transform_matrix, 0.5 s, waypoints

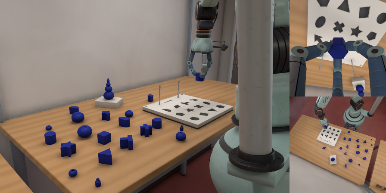R 315 -273 168, 1 1 -100, 26 97 1, 29, tips 0 -22 146, 21 12 146, -18 10 146. Base. Camera -219 616 365, 67 -69 -29, -72 -70 0
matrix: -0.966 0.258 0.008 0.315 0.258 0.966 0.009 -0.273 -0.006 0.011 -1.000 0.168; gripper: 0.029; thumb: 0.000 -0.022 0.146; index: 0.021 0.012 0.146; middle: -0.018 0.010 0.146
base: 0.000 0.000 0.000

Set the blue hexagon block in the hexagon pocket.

matrix: -0.966 0.258 0.002 0.247 0.258 0.966 0.002 -0.335 -0.001 0.002 -1.000 0.095; gripper: 0.014; thumb: 0.000 -0.015 0.143; index: 0.011 0.006 0.142; middle: -0.007 0.003 0.141
